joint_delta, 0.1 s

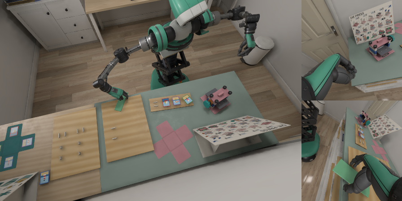R joints -28 70 64 68 106 -105 -86, 303 -639 33, 0 2 -100, 58 82 1, 67, tips 15 6 124, 24 88 125, 6 87 125, -10 41 66, -22 39 59. L joints 102 81 -59 121 93 -78 48, 476 252 213, 0 -31 -95, -100 0 0, 0, tips 13 -43 123, 24 -50 125, 6 -53 125, -10 -41 60, -21 -40 55. Torso joints 175. Base. Camera 881 -622 1021, -40 16 -90, 44 90 -4

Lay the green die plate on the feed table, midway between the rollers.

R505505481492499546529499t501500499i500500500m500500500r500500500l500500500 L501500501500501500500500t499497499i500501500m500501499r500500500l500500500 B500500500
